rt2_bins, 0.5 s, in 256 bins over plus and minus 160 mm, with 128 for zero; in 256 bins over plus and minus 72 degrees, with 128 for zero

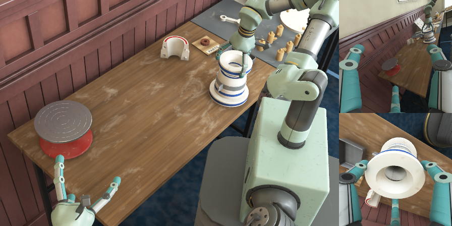R 184 -587 167, 9 -8 -99, 54 84 -2, 121, tips 0 -71 148, 59 33 147, -59 34 147. L 496 196 347, 15 -99 -7, -98 -16 10, 142, tips 0 82 147, 71 -41 147, -71 -41 147. Base. Camera 212 762 1231, 11 -69 -72, -97 -22 6

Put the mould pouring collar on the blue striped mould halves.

0 130 130 115 129 127 128 63 128 128 128 128 128 128 128 128 128 128 128 128 128 128 128 0 128 128 128 128 128 128 128 128 128 128 128 128
